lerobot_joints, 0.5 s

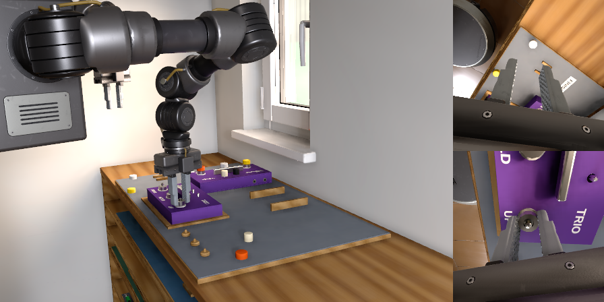R joints 94 11 -119 123 -64 -11 -73, 379 -109 65, 0 0 -100, 100 2 0, 24. L joints 129 51 -126 118 -75 19 70, 450 375 263, 0 0 -100, 99 14 0, 30. Torso joints 757. Base. Camera -218 -1070 420, 60 77 -21, 78 -62 -4
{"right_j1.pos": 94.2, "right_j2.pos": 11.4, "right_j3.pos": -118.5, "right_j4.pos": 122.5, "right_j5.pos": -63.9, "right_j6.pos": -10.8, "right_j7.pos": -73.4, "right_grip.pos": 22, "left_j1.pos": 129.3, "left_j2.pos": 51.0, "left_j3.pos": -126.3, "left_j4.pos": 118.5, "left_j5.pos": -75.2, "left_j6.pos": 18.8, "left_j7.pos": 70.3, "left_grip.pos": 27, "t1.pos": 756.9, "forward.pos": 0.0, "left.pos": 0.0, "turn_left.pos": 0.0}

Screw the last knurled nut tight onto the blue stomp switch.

{"right_j1.pos": 92.3, "right_j2.pos": 12.5, "right_j3.pos": -115.7, "right_j4.pos": 122.0, "right_j5.pos": -66.8, "right_j6.pos": -10.6, "right_j7.pos": -10.4, "right_grip.pos": 0, "left_j1.pos": 129.2, "left_j2.pos": 51.0, "left_j3.pos": -125.9, "left_j4.pos": 118.4, "left_j5.pos": -75.5, "left_j6.pos": 18.9, "left_j7.pos": 70.3, "left_grip.pos": 27, "t1.pos": 756.1, "forward.pos": 0.0, "left.pos": 0.0, "turn_left.pos": 0.0}
